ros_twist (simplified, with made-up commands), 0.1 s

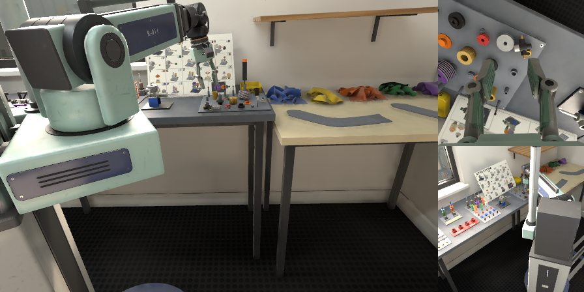R 455 329 964, 17 0 -99, -98 9 -17, 42. Base. Camera 68 -543 1161, 39 81 -44, 89 -45 -5

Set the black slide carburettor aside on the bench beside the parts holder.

twist: {linear: {x: -0.012, y: 0.017, z: -0.126}, angular: {x: -0.10, y: -0.11, z: 0.19}}
gripper: {position: 0.042}
cmd_vel: {linear: {x: 0.000, y: 0.000}, angular: {z: 0.00}}
